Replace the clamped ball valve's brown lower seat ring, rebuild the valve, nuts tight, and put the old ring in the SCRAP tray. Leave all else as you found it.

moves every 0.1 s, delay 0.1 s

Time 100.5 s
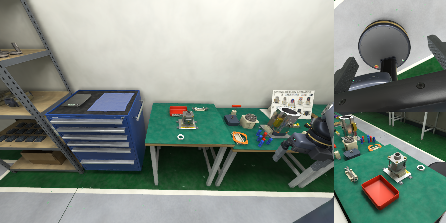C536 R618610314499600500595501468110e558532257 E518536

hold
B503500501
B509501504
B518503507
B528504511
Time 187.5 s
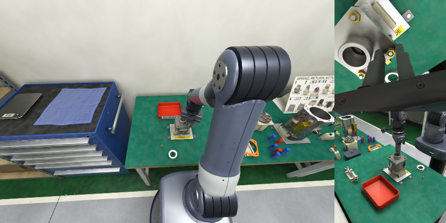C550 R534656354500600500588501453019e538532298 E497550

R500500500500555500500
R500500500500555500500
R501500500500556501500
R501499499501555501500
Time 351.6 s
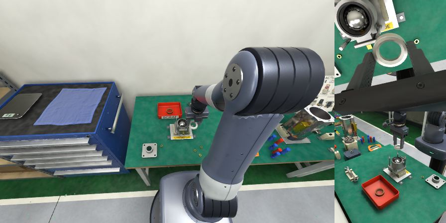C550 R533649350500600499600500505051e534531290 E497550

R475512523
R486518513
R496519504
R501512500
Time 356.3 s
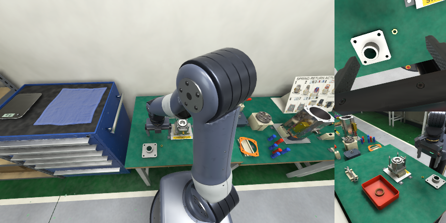C550 R484658335500600500600500505105e517533290 E497550

R468534478
R476539484
R486535491
R495527495
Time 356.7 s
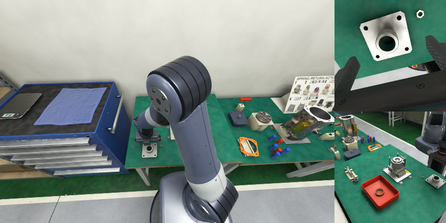C550 R472672326500600500600500505105e504539295 E497550

R499514498
hold
hold
hold
R501508500
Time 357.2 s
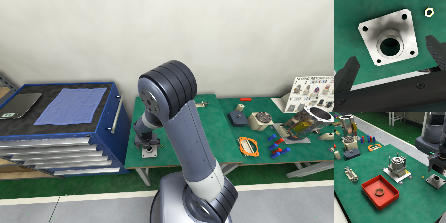C550 R471678325500600500600500505105e499543298 E497550

R502517500
R501522501
R501522500
R501518500
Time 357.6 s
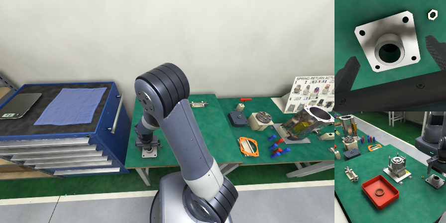C550 R471684325500600500600500505105e495547302 E497550

R501513500
R501507500
hold
R501499499
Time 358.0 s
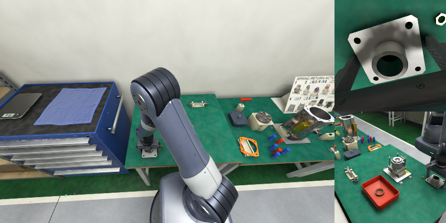C550 R475688326500600500600500506105e495549307 E497550

hold
R501499499500500500475
hold
hold
hold
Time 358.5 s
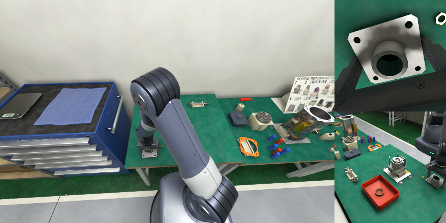C550 R471690325500600500600500505090e492551305 E497550

hold
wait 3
R501489500
R501477500
R503463502
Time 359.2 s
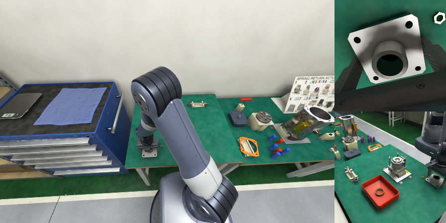C550 R475685326500600500600500506090e496548306 E497550

R507452504
R512448507
R518450510
R525457516
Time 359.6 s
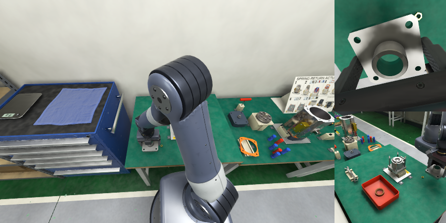C550 R479666329500600500600500506090e508537296 E497550

R531463520
R536471524
R540478526
R542485528
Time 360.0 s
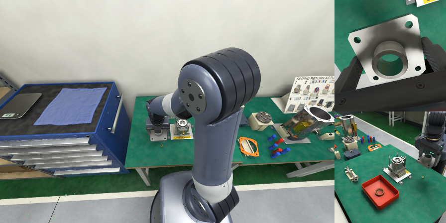C550 R488654337500600500600501505090e518533289 E497550

R543490529
R544494529
R544497529
R543498529
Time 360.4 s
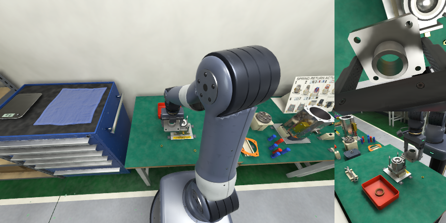C550 R510649350499600500600501506090e529530292 E497550

R540499527
R529503519
R518506512
R508504506
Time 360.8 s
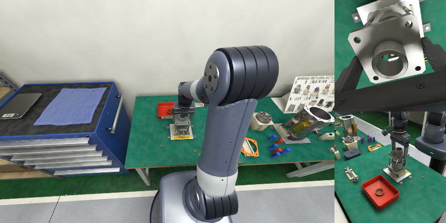C550 R524651360499600499600501506090e534533299 E497550

hold
hold
hold
R501499499
R501501499
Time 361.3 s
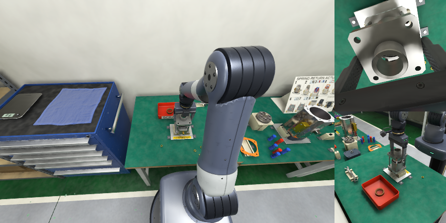C550 R525652361500600500600500506090e534533301 E497550

R500502499
R500502499
R501502499
R501502499
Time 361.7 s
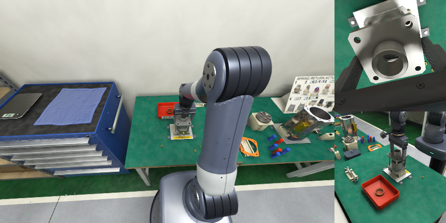C550 R525654361500600500600500506090e534534302 E497550

R500502499
R500502499
R501502499
R501502499
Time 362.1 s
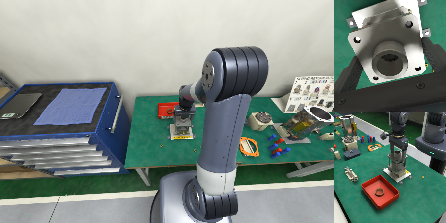C550 R525656361500600500600500506090e534535304 E497550

R500502500
R500502500
R501502499
R501502499
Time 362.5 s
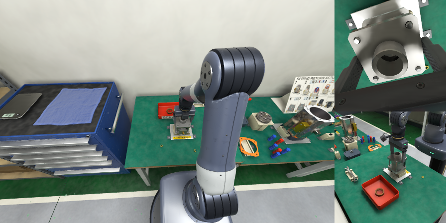C550 R525659361500600500600500506090e534536305 E497550

R501501499
hold
hold
R500501499
R500503499
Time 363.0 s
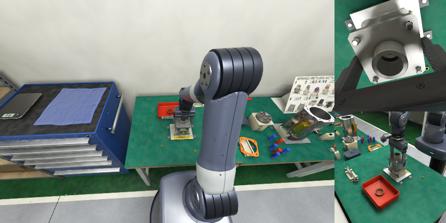C550 R525660361500600500600500506090e534536306 E497550

R500505499
R501507499
R501510499
R501512499
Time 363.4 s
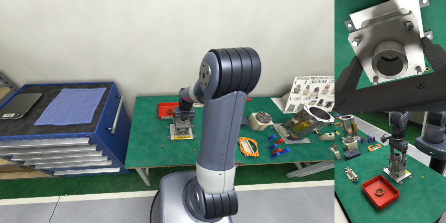C550 R522662361499600500600501505090e529538306 E497550

hold
hold
R501509498
R501506498
R501502498
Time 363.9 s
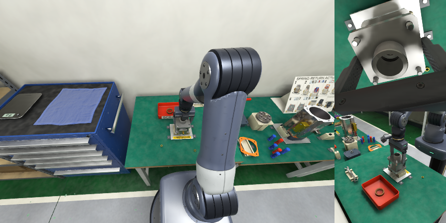C550 R522662361499600501600501505090e530538306 E497550

R501502498499500500514
R501501498
hold
hold
